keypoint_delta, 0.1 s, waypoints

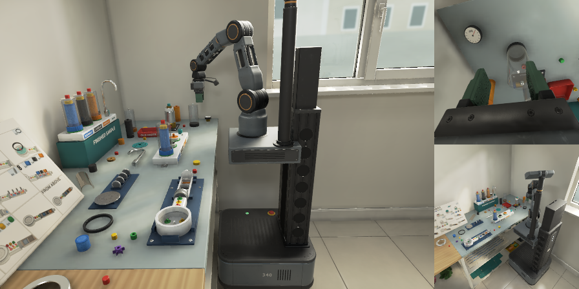R -111 274 1513, -2 100 0, -4 0 -100, 58. Base. Camera 427, -1 35 94, 100 4 0

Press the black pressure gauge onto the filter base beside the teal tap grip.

R520550561500499503501501503 B500500500
